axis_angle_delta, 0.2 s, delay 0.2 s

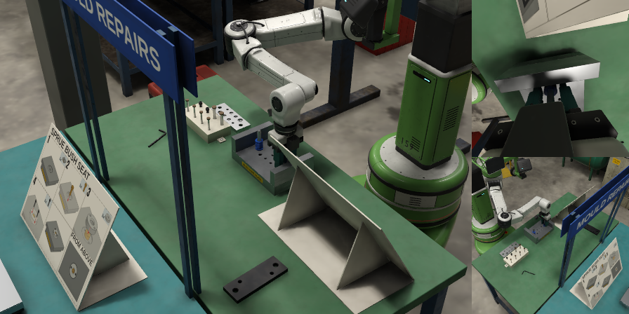R 724 176 920, 0 0 -100, 100 5 0, 35. Base. Camera 1597 1390 2103, -40 -68 -61, -85 52 -3

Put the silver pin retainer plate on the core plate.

position: 0.0 -0.1 1.0; rotation: 0.98 0.01 0.21 0.1
base: 0.0 0.0 0.0
